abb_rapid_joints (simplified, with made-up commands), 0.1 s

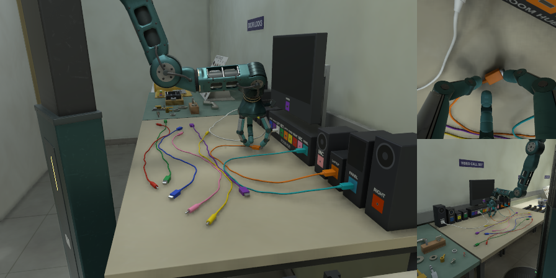R joints 34 10 82 40 -88 94, 425 -146 877, 1 -1 -100, -62 -79 0, 32, tips 0 -17 153, 33 19 152, -15 9 153. Torso joints 824. Base. Camera -306 -850 1210, 58 75 -30, 79 -62 -3
MoveAbsJ [33.6,10.4,82.1,39.6,-88.5,94.5], v10, fine, tool0;
g_MoveTo 32.0;
Set_thumb [0.0,-17.3,152.6];
Set_index [33.3,19.2,152.4];
Set_middle [-14.9,8.6,152.6];
Set_torso [824.2];
Set_base [0.0,0.0,0.0];

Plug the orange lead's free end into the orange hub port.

MoveAbsJ [33.6,10.8,80.5,39.8,-87.8,93.6], v80, fine, tool0;
g_MoveTo 32.1;
Set_index [33.0,18.9,152.1];
Set_middle [-15.0,8.6,152.5];
